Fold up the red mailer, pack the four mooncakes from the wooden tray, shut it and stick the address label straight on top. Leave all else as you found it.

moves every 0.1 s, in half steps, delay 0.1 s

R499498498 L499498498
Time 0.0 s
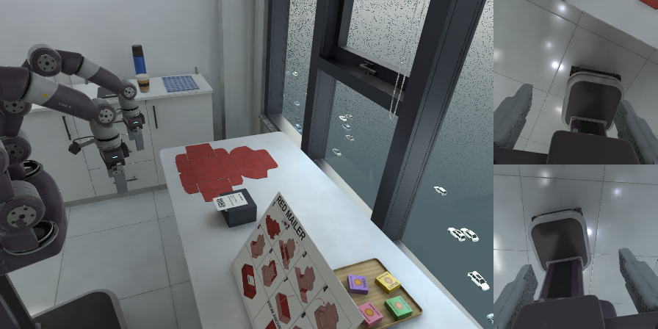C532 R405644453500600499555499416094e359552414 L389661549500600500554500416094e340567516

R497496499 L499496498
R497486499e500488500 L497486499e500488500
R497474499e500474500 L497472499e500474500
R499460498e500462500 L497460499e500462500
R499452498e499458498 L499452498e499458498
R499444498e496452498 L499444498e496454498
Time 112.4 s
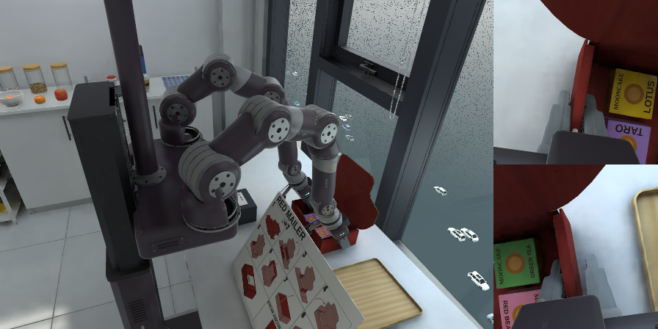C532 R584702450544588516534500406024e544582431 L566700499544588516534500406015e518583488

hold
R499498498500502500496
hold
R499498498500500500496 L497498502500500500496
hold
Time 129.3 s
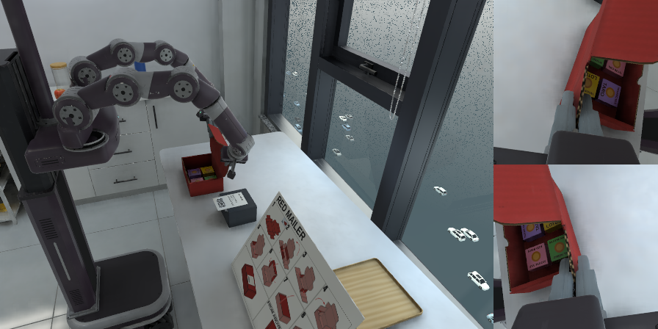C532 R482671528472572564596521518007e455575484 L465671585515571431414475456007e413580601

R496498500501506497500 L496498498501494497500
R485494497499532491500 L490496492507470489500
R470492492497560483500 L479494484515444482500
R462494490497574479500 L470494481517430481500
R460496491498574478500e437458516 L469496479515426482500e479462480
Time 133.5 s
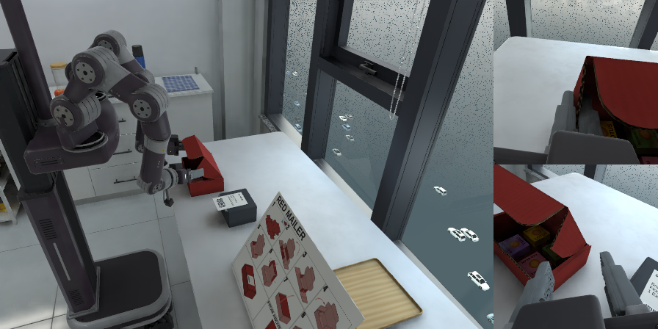C532 R454667510534541585594476474072e438571460 L448676574596517523523506403007e400598560

R524466505474418534500
R519468521469430534500
R513470550459452536500
R506470582453474535500
R499472600451486531500
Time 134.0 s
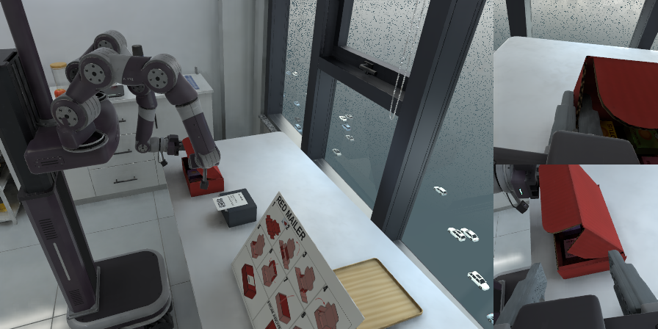C532 R459660514472562574595506531072e445561472 L448676574596518524523506403007e400598560

R492482600455492526485
R485496590464496521500
R479512575479498515500
R472528558490500506500
R470534541
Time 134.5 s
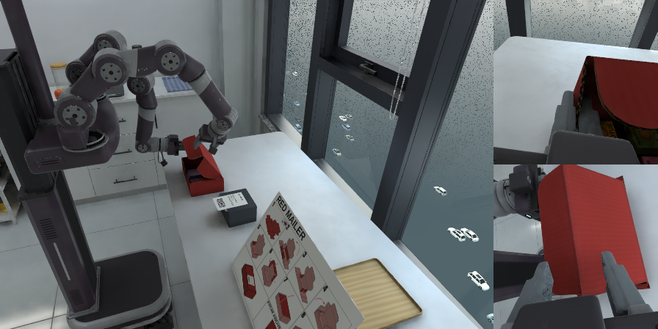C532 R456658537452576545588537531057e444559496 L448676574596518523523506403007e400598560

R477530525
R487520513
R491508505
L498500501500500500519
hold
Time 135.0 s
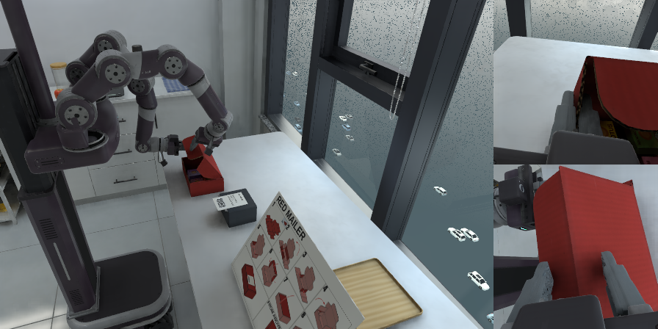C532 R451664544452576544587538530057e443563502 L448677574596518523523506403009e400598560

hold
L499498498
L484496496
L453490491e496500486
L429488490504508502500
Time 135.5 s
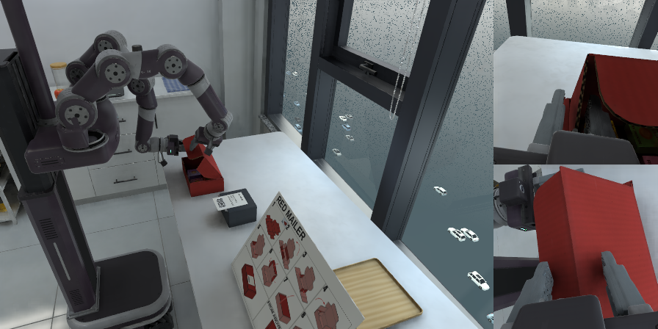C532 R451664544452576544588538530057e443563501 L446677574596518523523506403026e399598560

L421494495515524510500
L435504508506528522500
L461508525476516538500
L491512536452502552474
L513516534446498562500
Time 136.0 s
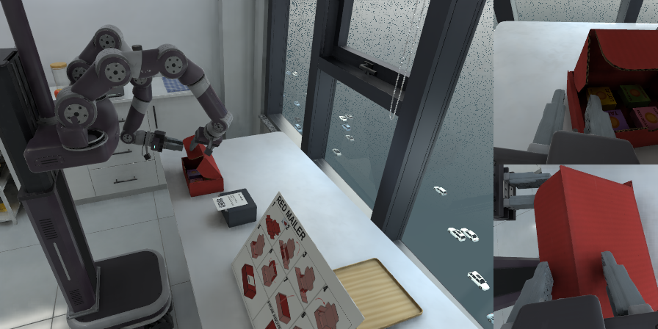C532 R451664544452576544588538530057e443563502 L431677576592538508508502400026e397587580

L532518527449502567500
L552518518454508571500
R499500498 L558518512463512568500
L551520505476510554500
L541524495486504536500
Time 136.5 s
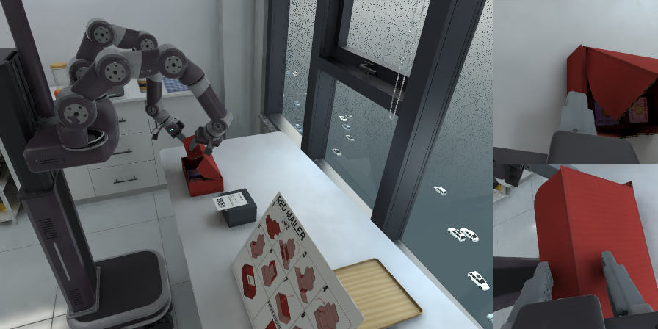C532 R451664544452576544588538530057e443563502 L441682580560578483513469406000e401568589

L534526482493502520500
L523522480497500511500
L509512488499500503500
L501502497
hold
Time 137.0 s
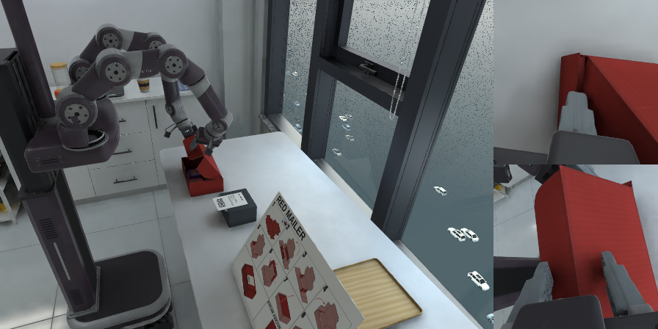C532 R452665544452576544588538530057e443563502 L448688578545586476517465408000e409570587

hold
L499500498
L499506498
L497510499
L497512499
